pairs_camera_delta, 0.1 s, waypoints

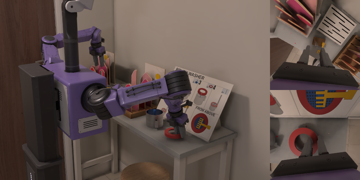R 223 213 1761, 23 82 53, 72 22 -65, 21. L -229 -165 2325, 10 88 47, 84 18 -51, 35. Base. Camera 1595, 0 -95 -32

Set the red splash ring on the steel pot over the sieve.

R: position x=+0 y=-26 z=-9 rotation rx=+0.0 ry=-0.4 rz=+0.1 grip=-19 | L: position x=+1 y=+0 z=+0 rotation rx=+0.3 ry=+0.1 rz=-0.4 | base forward=+0 left=+0 turn_left=+0.0
